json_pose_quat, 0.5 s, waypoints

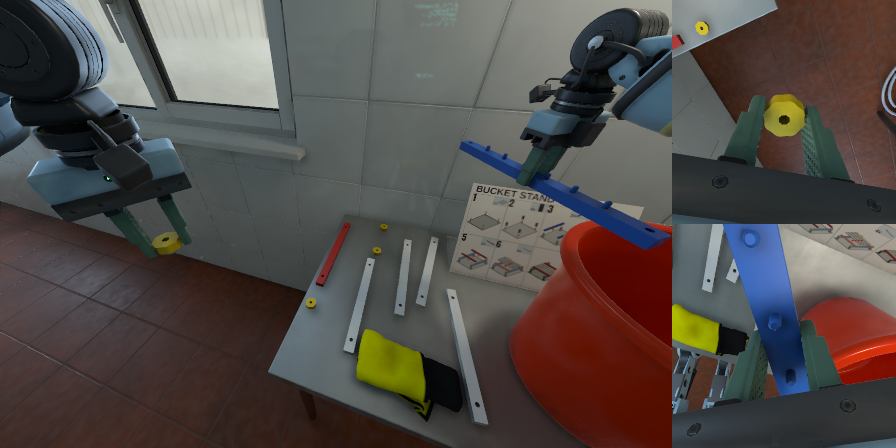R 578 -388 403, 0 0 -100, 27 -96 0, 28. L 394 230 406, 0 0 -100, -60 80 0, 31. Base. Head 0 40. Camera 177 1 617, 77 0 -64, 0 -100 0
{"right": {"position": [0.578, -0.388, 0.403], "rotation": [0.001, -0.991, -0.136, 0.002], "gripper": 0.028}, "left": {"position": [0.394, 0.230, 0.406], "rotation": [0.001, -0.315, 0.949, -0.001], "gripper": 0.031}, "base": [0.000, 0.000, 0.000], "head": [0.002, 0.697]}

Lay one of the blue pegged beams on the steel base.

{"right": {"gripper": 0.019}, "left": {"position": [0.394, 0.229, 0.406], "rotation": [0.002, -0.315, 0.949, -0.001], "gripper": 0.021}, "base": [0.002, -0.057, -0.051]}
